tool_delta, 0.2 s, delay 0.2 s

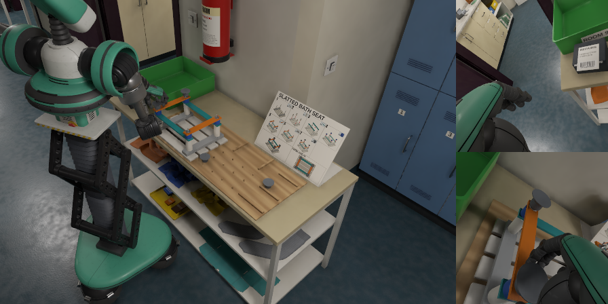R -347 1045 1601, 0 100 0, 88 0 47, 47, tips 15 15 124, 23 78 125, 7 77 125, -10 40 62, -22 40 57. L -823 889 1700, 0 100 -1, -34 0 -94, 96, tips 15 12 123, 21 -106 124, 4 -106 125, -13 -107 122, -28 -104 102. Base. Camera 1220, 1 65 76, 100 -2 0

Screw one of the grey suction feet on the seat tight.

R500500501500499400499t500501500i500501500m500500500r500501504l501500502 L500500500 B500500500
